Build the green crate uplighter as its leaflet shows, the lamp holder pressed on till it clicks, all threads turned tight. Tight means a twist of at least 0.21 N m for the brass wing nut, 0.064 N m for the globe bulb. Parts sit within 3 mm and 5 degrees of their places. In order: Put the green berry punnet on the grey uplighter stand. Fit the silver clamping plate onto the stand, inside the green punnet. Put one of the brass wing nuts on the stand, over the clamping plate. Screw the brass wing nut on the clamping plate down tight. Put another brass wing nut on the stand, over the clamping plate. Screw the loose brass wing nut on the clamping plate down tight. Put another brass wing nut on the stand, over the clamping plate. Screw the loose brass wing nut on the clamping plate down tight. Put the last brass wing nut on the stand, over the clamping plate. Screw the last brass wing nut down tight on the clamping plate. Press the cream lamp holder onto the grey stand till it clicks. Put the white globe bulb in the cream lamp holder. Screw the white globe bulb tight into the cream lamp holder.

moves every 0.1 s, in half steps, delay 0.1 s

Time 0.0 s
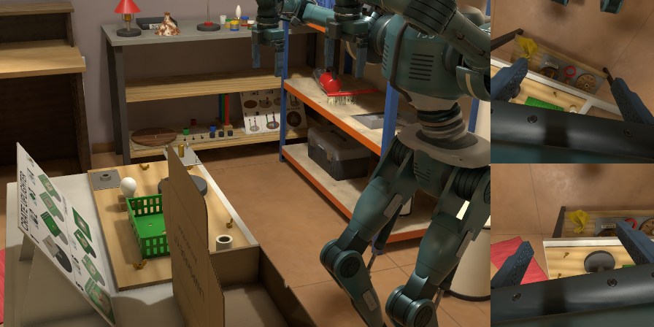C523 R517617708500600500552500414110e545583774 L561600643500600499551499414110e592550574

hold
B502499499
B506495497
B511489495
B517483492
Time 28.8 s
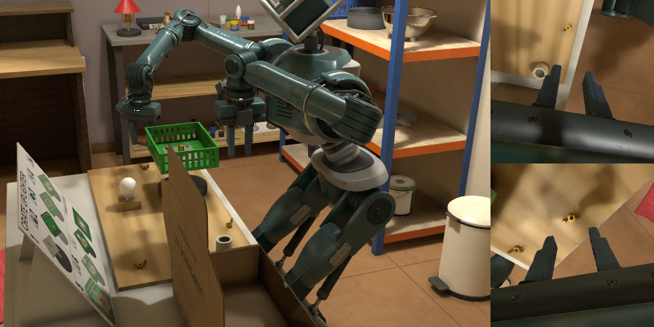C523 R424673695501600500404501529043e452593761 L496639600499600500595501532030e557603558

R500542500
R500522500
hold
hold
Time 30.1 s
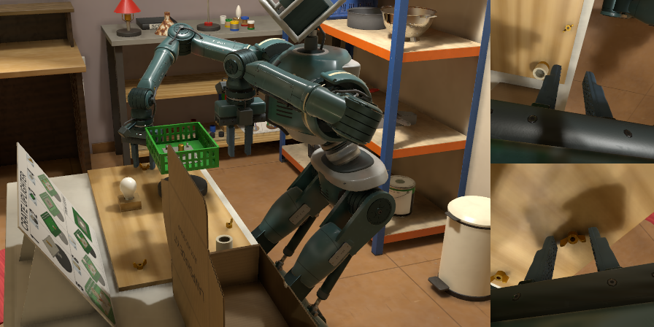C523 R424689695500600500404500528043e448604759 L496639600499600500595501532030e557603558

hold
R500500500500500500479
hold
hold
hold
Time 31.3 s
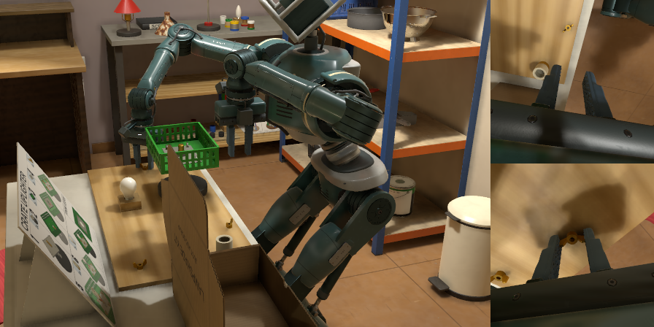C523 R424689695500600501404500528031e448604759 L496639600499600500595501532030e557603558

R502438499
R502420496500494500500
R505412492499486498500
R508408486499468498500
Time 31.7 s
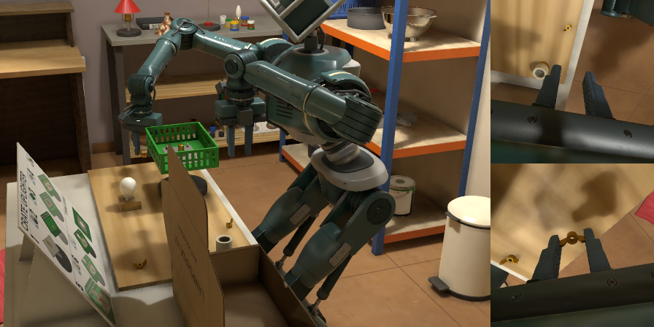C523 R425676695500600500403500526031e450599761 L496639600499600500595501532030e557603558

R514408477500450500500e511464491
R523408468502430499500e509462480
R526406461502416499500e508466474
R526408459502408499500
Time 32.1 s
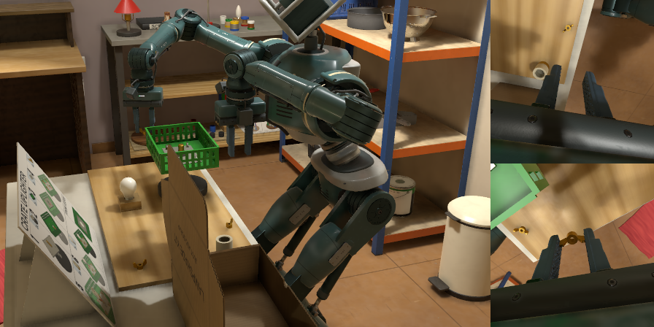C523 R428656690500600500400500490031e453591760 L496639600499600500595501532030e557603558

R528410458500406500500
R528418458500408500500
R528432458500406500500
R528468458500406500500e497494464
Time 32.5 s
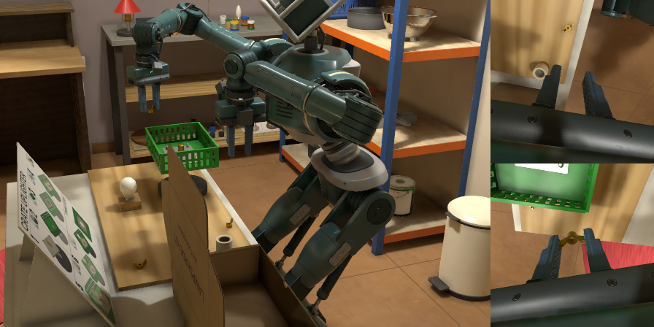C523 R434637681500600500429500429031e454586753 L496639600499600500595501532030e557603558

R528506458502408499500e493506465
R526546459502406499500e485526467
R525574460500410500500e479540473
R522582466500422500500
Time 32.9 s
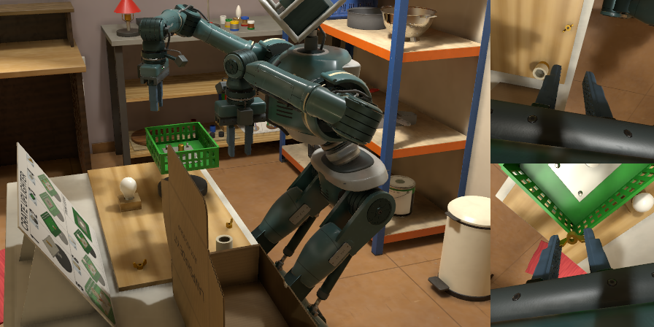C523 R440636672500600500491500400031e452588746 L496639600499600500595501532030e557603558

R518576471500436500500
R512556481498460501500
R507536491498478501500
R502516496
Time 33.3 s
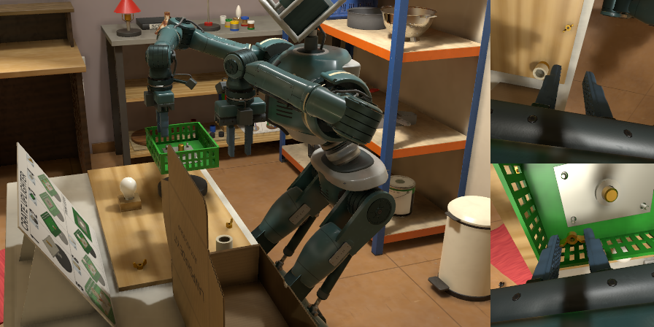C523 R444652666499600499539500408031e448597741 L496639600499600500595501532030e557603558

hold
R500500500
hold
hold
R503502501
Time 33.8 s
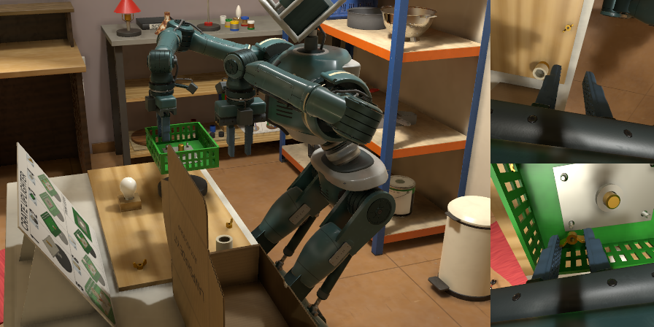C523 R444654666499600499540500409031e448597741 L496639600499600500595501532030e557603558

R504506502
R504508502
R504508502
R505506501
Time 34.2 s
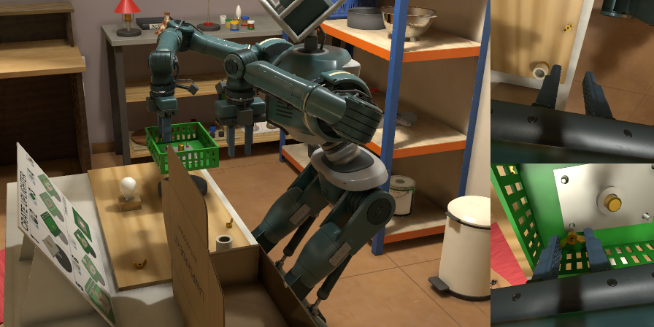C523 R445655666499600499540500409031e448597741 L496639600499600500595501532030e557603558

R507506503
R504508502
R501512502
R500512500
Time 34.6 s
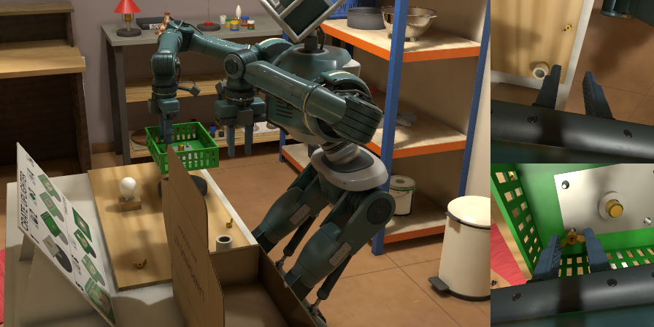C523 R446656667499600499540500408031e448598742 L496639600499600500595501532030e557603558

R500512500
R500512500
R500512500
R500512500
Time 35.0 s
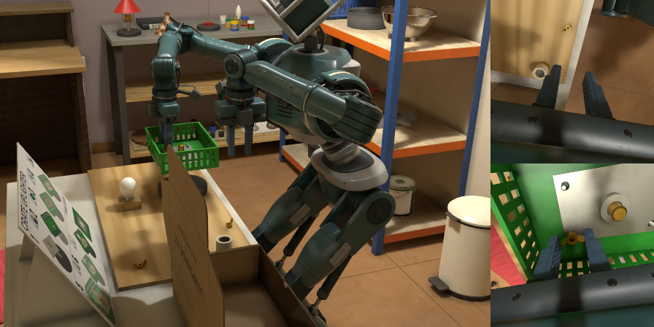C523 R446659667499600499540500408031e447599742 L496639600499600500595501532030e557603558

R500512500
R500516500
R500520500
R500522500
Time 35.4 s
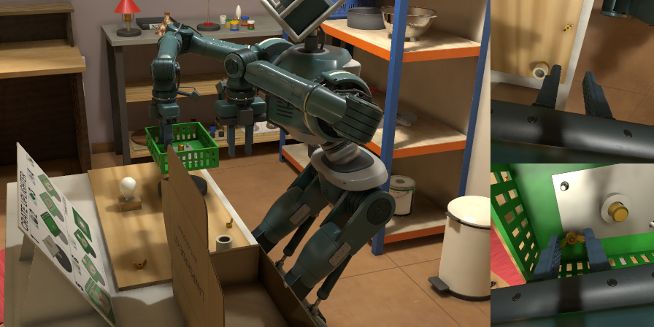C523 R446660666499600499540499408031e447600742 L496639600499600500595501532030e557602558

R499502498
R500502500
hold
hold
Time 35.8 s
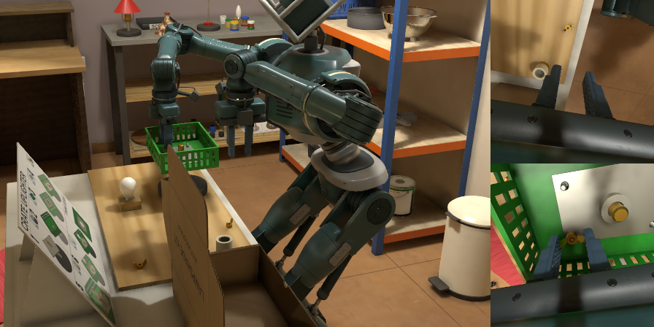C523 R446660666499600499540499408031e447600742 L496639600499600500595501532030e557603558

hold
hold
R500502500500540500504
R500502500500582500500
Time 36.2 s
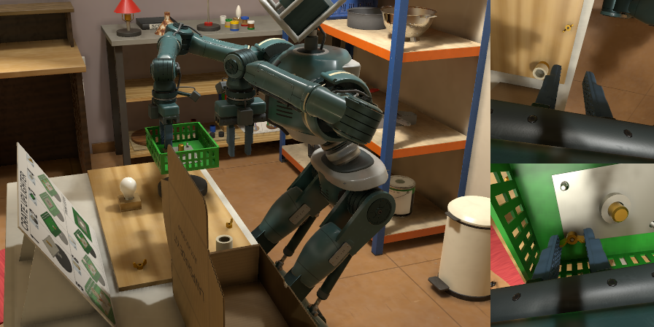C523 R446660666499600499538500407031e447600742 L496639600499600500595501532030e557603558

R500502500500600500500
R500502500498602501500e506480499
R500500500498600501500
R500500500498600501500
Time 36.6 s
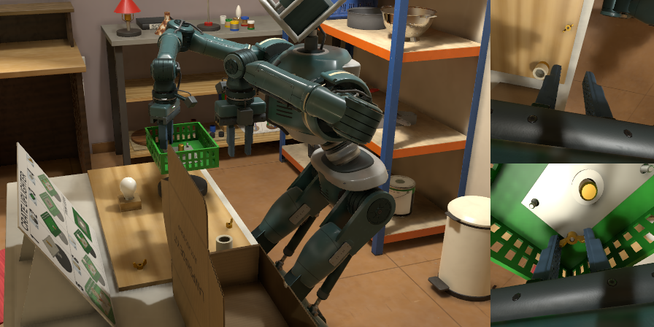C523 R446660666499600500467500406031e448597741 L496639600499600500595501532030e557603558

R500500500498600501500
R500500500498598501500e508480498
R500500500498578501500
R500500500498554501510
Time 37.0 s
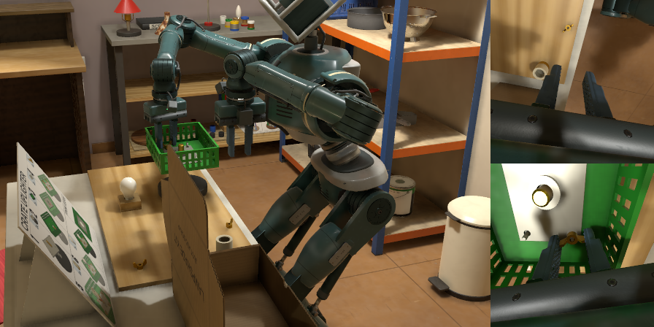C523 R446660667499600501413500450031e449594740 L496639600499600500595501532030e557603558

R500500500498530501508
hold
R498500501
R498498501
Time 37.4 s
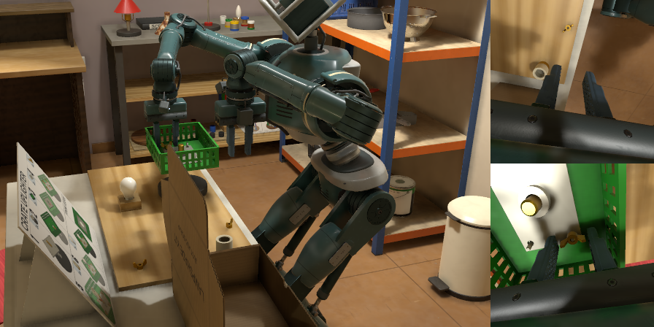C523 R446660667499600501405500468039e450592740 L496639600499600500595501532030e557603558

R500482500
R500468500
R500474500
hold
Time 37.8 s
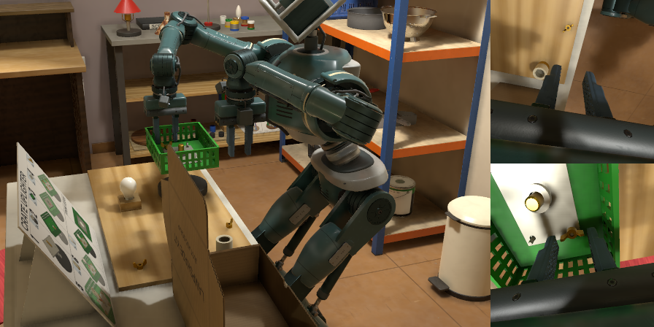C523 R446655667499600500405499467039e450591741 L496639600499600500595501532030e557603558

hold
hold
R494500517500500500461
R489502532
R490510527
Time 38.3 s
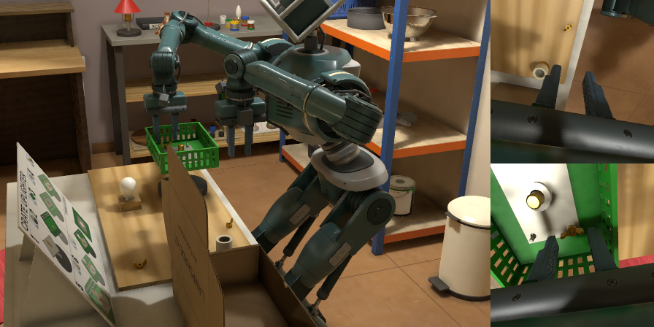C523 R445655668499600501405499467038e450591742 L496639600499600500595501532030e557603558

R497520511
R500522500
R503516501
R518508503
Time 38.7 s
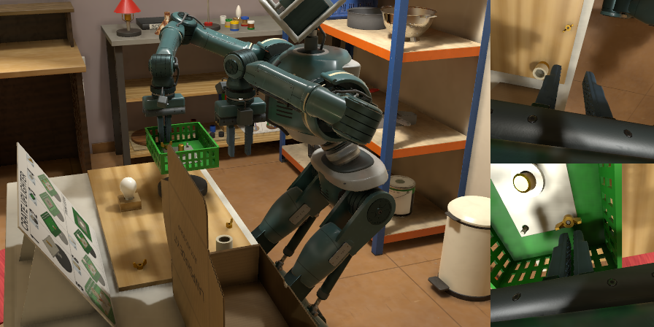C523 R444658671499600500405499467001e450592745 L496639600499600500595501532030e557603558

R533504504
R532500488e503488486
R524500470
R517500457
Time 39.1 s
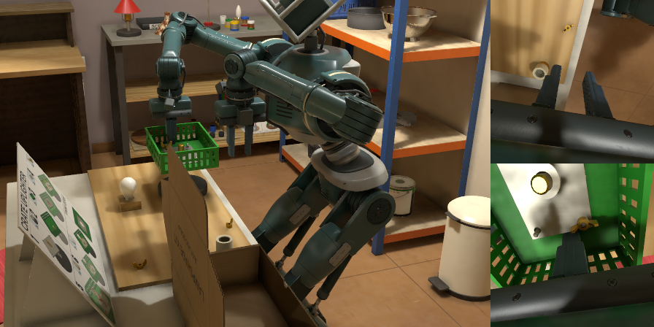C523 R449660671499600500405499467000e450591745 L496639600499600500595501532030e557603558

R511500456
R489500467
R468500477
R456500484
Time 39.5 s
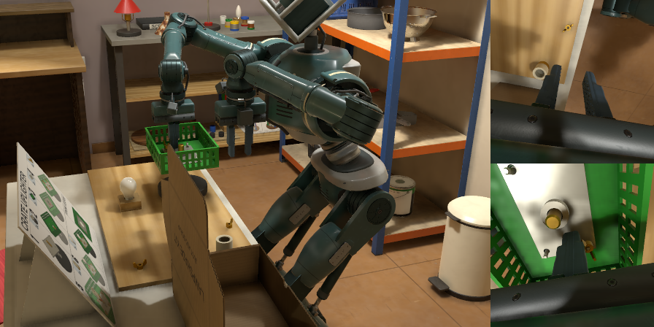C523 R451660663499600501405500467000e450592736 L496639600499600500595501532030e557602558

R455500492
R467502511
R476500530
R484500544
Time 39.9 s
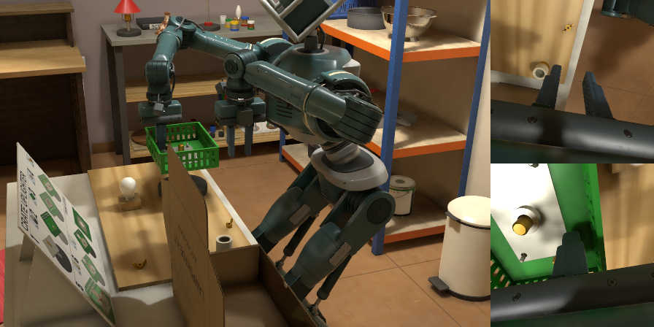C523 R442660661500600500405500467000e449594735 L496639600499600500595501532030e557602558

R492500545
R512502535
R530500524e506486522
R543500517
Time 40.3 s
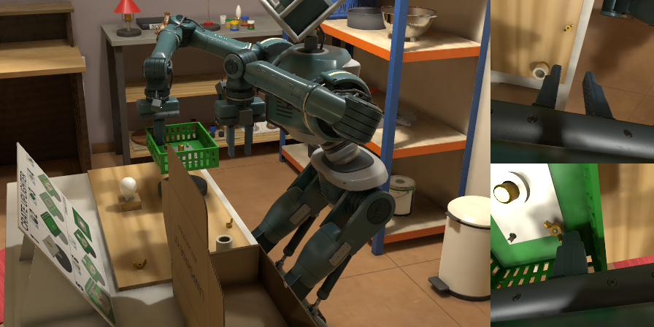C523 R441660670499600500405499468000e449594743 L496639600499600500595501532030e557602558

R546500510
R536500490
R524500470
R517502457
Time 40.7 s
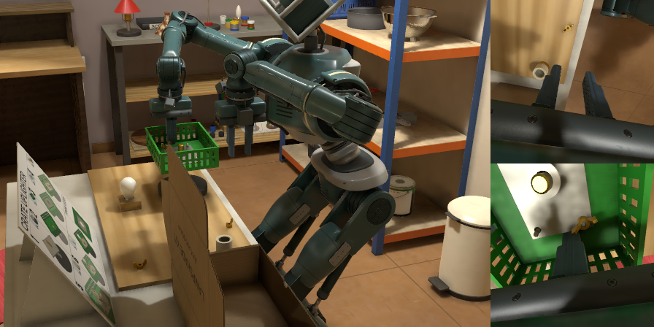C523 R449660671499600500405499468000e450591745 L496639600499600500595501532030e557602558

R510502454
R488500465
R470498476
R456500484
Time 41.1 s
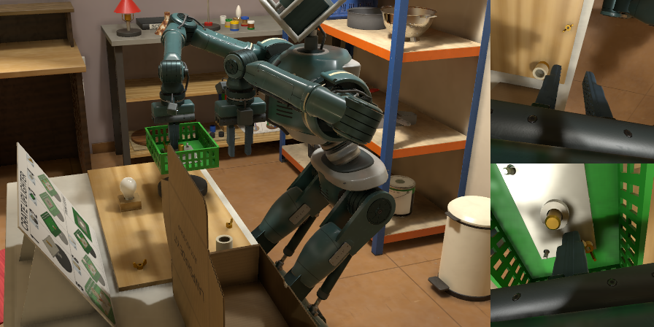C523 R451660663499600501405500467000e450592736 L496639600499600500595501532030e557602558

R455500492
R465500512
R476500530
R483500543
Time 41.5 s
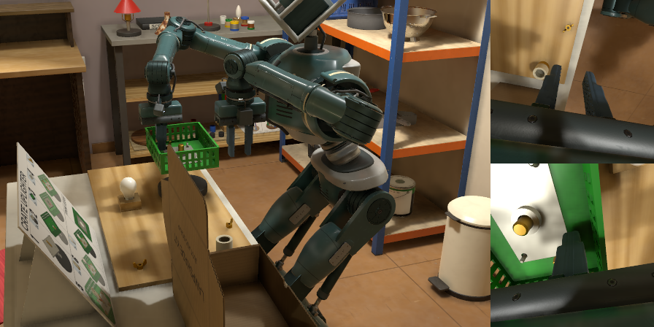C523 R442660661500600500405500467000e449594735 L496639600499600500595501532030e557602558

R492500545
R512500535e504490530
R530500524
R543500517
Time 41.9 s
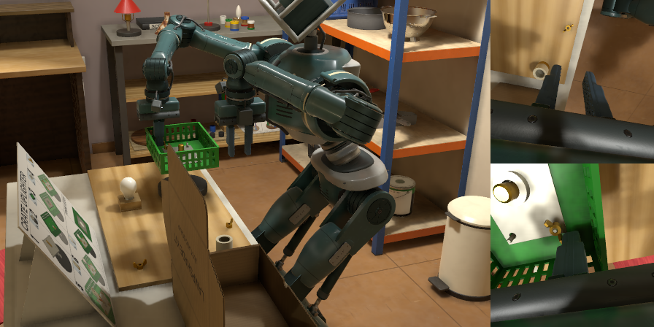C523 R441660670499600500405499467000e449593743 L496639600499600500595501532030e557603558

R546500510
R535500488
R524500467
R517500457
